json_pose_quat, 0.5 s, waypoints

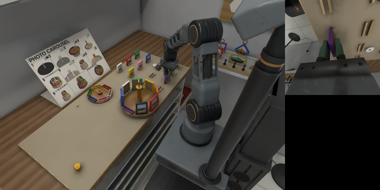R 348 -266 76, 0 0 -100, 100 -5 0, 19. Base. Camera -9 590 770, 39 -61 -69, -85 -53 -1
{"arm": {"position": [0.348, -0.266, 0.076], "rotation": [0.001, 0.723, 0.691, 0.001], "gripper": 0.019}, "base": [0.000, 0.000, 0.000]}

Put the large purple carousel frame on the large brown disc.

{"arm": {"position": [0.348, -0.266, 0.080], "gripper": 0.000}}
